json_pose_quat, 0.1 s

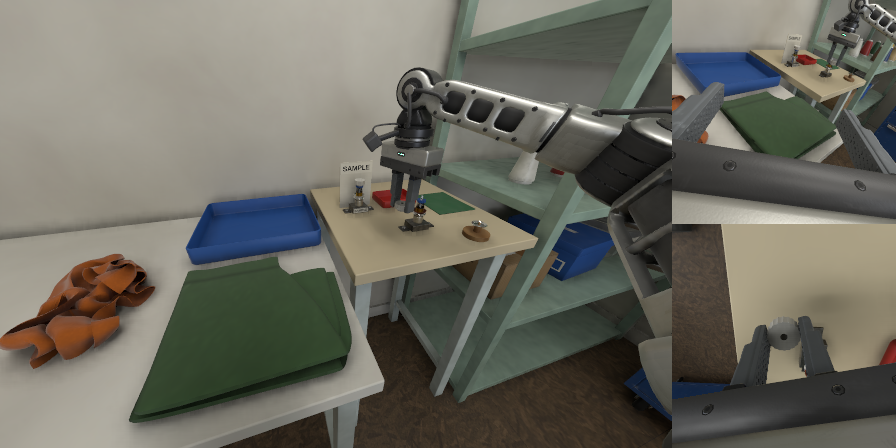R 483 -324 102, 0 0 -100, 98 20 0, 29. L 290 257 183, 64 -76 -7, -76 -65 2, 110. Base. Camera 124 -33 299, 81 -32 -49, -36 -93 0
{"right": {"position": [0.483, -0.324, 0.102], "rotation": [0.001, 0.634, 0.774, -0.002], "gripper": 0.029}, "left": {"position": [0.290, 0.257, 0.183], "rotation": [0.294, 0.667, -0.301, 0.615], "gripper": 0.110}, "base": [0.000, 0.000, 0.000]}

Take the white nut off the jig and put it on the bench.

{"right": {"position": [0.476, -0.310, 0.060], "rotation": [-0.001, 0.772, 0.635, 0.002], "gripper": 0.000}}
